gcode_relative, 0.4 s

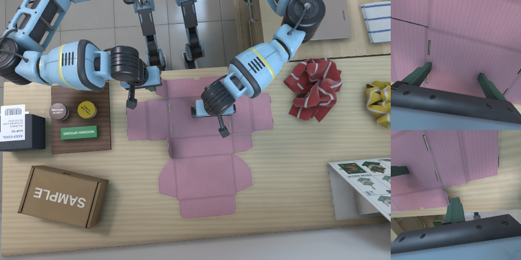R 433 -111 60, 2 17 -99, -12 -98 -17, 0. L 552 69 15, 0 0 -100, -13 -99 0, 110. Base. Camera 695 -34 860, -12 4 -99, 21 98 2

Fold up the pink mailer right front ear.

T1 G91 G1 X6.9 Y53.4 Z-20.7 A8.7 B-1.3 C-0.2 S0.0
T2 G91 G1 X0.0 Y0.0 Z0.0 A0.0 B0.0 C0.0 S110.0
M100 (base) 0.1 0.3 0.0
